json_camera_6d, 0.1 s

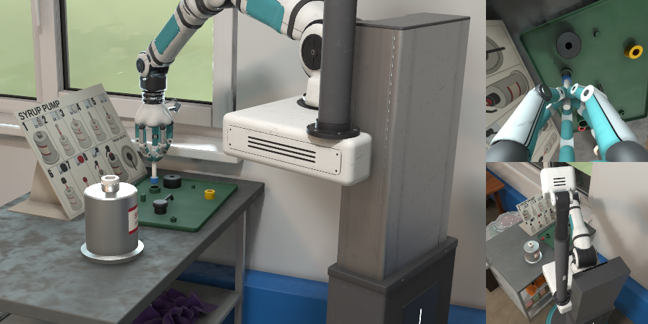R -244 -18 2023, -2 96 29, 2 29 -96, 7, tips 0 -11 146, 10 -4 147, 6 9 147, -7 9 147, -11 -4 146. Base. Camera 692, 2 -96 -29
{"arm": {"position": [-0.244, -0.018, 2.023], "rotation": [1.000, 0.014, 0.024, 0.019, 0.289, -0.957], "gripper": 0.007, "thumb": [0.000, -0.011, 0.146], "index": [0.010, -0.004, 0.147], "middle": [0.006, 0.009, 0.147], "ring": [-0.007, 0.009, 0.147], "little": [-0.011, -0.004, 0.146]}, "base": [0.000, 0.000, 0.000]}

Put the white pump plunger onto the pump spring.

{"arm": {"position": [-0.246, -0.051, 1.994], "rotation": [1.000, 0.014, 0.024, 0.019, 0.289, -0.957], "gripper": 0.000, "thumb": [0.000, 0.000, 0.140], "index": [-0.005, 0.002, 0.136], "middle": [-0.004, -0.005, 0.136], "ring": [0.003, -0.003, 0.137], "little": [0.004, 0.001, 0.136]}, "base": [0.000, 0.000, 0.000]}
